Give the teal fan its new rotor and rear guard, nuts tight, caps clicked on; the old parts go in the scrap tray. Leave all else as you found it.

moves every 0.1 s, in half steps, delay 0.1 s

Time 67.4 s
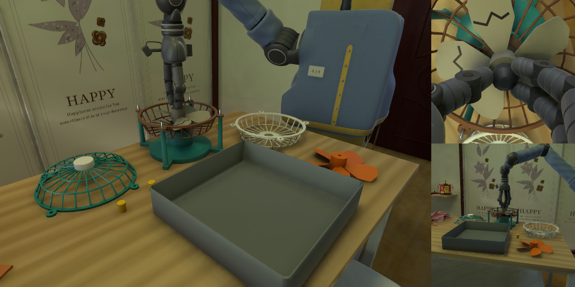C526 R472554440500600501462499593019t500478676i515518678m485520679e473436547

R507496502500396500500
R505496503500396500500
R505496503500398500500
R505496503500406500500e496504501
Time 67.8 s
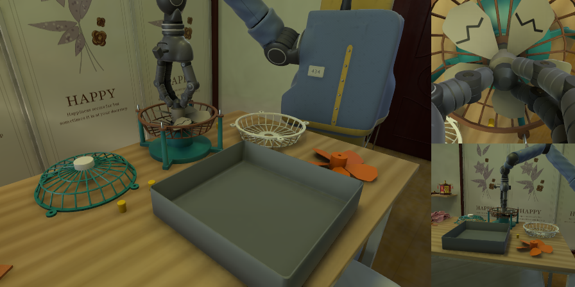C526 R472554440500600500409500542019t500478676i515518678m485520679e477432546

R504496502500420500500e467534504
R503498503500444497500t500508497i500494498m500491497e454548506
R503496503500474500500t500501500i500499500m500499500e463540504
R503496500500494500500t500499500i500501500m500501500
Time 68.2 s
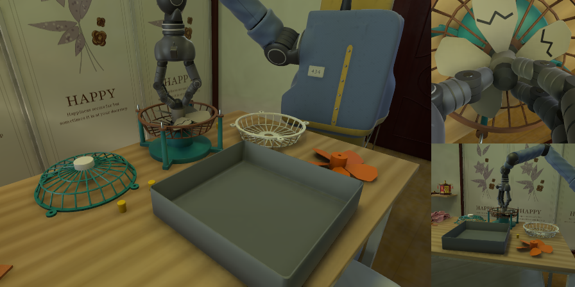C526 R472554441500600500400500493019t500478677i515518678m485520679e473435548

Rt500498500i500503500m500503500
Rt500497500i500504500m500504500
Rt500495499i500506499m500506499
Rt500497499i500506499
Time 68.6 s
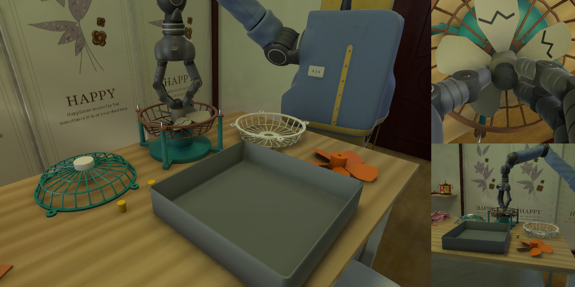C526 R472554441500600500400500493026t500475677i515522678m485524679e471438548

Rt500499500i500503500m500502499
R503498500500516500500e474530500
R503498500500540500500e462546500
R501500502500568500500
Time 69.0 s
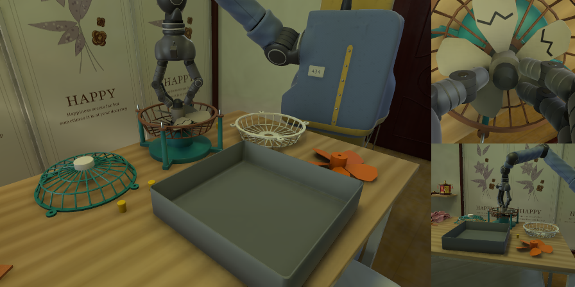C526 R473554441500600500400500501031t500473677i515526678m485527678e470439548

R503496500501588502500
R504496499501596502500
R502496499500596503500e490514498
R500498500498594501500e494506499
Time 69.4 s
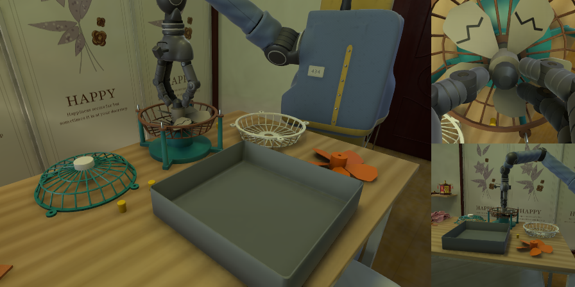C526 R472554440500600500419500559031t500473677i515526678m485527678e465446548

R501498502500594500500
R503498500500598500500e486518498
R500498500500600500500
R502496499498600501500
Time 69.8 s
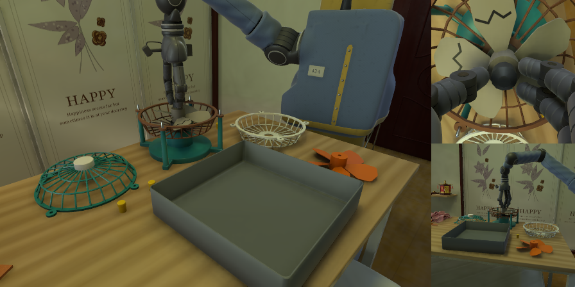C526 R472554440500600500476500597031t500473677i515526678m485527678e463448548

R501498502501600502500e486520498
R501498502501600502500
R501496502500602500500e489518499
R501496502498602501500
